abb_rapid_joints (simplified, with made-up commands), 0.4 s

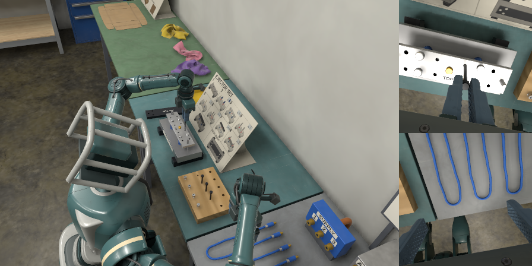R joints 123 55 -89 106 -63 111 -124, 384 -251 247, 0 0 -100, 0 -100 0, 110. L joints 124 63 -103 96 107 -106 33, 434 354 198, 0 0 -100, -1 -100 0, 10. Torso joints 279. Base. Camera 15 -673 1140, 32 66 -68, 92 -39 5
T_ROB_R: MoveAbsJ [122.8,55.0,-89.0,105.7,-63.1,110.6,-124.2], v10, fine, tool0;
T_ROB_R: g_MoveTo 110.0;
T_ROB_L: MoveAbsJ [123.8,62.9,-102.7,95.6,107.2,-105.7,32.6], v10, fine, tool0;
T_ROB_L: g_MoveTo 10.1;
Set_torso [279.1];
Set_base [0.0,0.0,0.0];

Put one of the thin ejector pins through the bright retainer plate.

T_ROB_L: MoveAbsJ [122.3,63.9,-103.0,97.1,106.2,-104.1,32.8], v20, fine, tool0;
T_ROB_L: g_MoveTo 0.1;
Set_base [0.1,-0.1,0.0];
